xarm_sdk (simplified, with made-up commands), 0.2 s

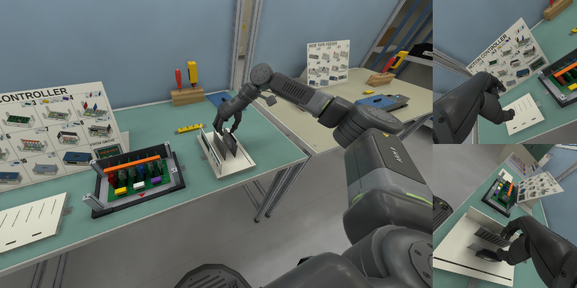R 510 -256 117, 2 5 -100, 11 99 5, 27, tips 15 26 124, 23 68 125, 6 68 125, -10 40 66, -22 39 60. L 439 341 273, 0 0 -100, -100 -2 0, 30, tips 15 -15 124, 15 -78 126, 6 -44 74, -10 -40 66, -22 -38 59. Base. Camera 98 -32 504, 65 -29 -70, -38 -92 2
right.set_servo_cartesian([510.4, -255.8, 116.5, 177.2, 0.7, 173.6])
right.set_gripper_position(240)
right.move_thumb(14.9, 26.0, 124.0)
right.move_index(23.4, 68.0, 125.4)
right.move_middle(6.3, 68.1, 125.0)
right.move_ring(-10.1, 40.3, 66.2)
right.move_little(-21.6, 38.8, 59.6)
left.set_servo_cartesian([439.3, 340.7, 272.9, 179.8, 0.0, -88.9])
left.set_gripper_position(270)
left.move_thumb(14.7, -15.5, 124.2)
left.move_index(14.6, -78.2, 125.7)
left.move_middle(5.8, -43.6, 73.8)
left.move_ring(-9.8, -40.3, 66.0)
left.move_little(-21.5, -38.5, 59.1)
base.move(0.0, 0.0, 0.0)

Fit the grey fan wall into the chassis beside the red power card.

right.set_servo_cartesian([507.3, -278.2, 103.4, 177.5, 0.0, 179.6])
right.set_gripper_position(235)
right.move_thumb(15.0, 25.9, 124.0)
right.move_index(23.3, 68.0, 125.4)
right.move_middle(6.3, 68.2, 124.9)
right.move_ring(-10.2, 40.0, 65.7)
right.move_little(-21.4, 38.8, 59.6)
left.set_servo_cartesian([439.4, 340.7, 272.7, 179.8, 0.0, -88.9])
left.set_gripper_position(269)
left.move_thumb(14.7, -14.9, 124.2)
left.move_index(14.5, -78.0, 125.7)
left.move_middle(5.8, -44.1, 73.2)
left.move_ring(-9.8, -40.4, 65.9)
left.move_little(-20.9, -38.8, 58.9)
base.move(0.1, 0.1, 0.0)
